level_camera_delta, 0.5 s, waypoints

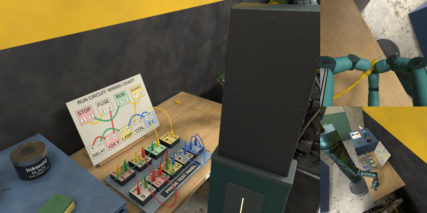R 401 682 1122, 40 87 -27, -23 -19 -96, 9, tips 0 -15 136, 9 5 134, -12 7 136. Base. Camera 757, -2 48 87, 100 4 0

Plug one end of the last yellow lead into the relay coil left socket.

R486385437532500483491t500506496i498499499m507495494
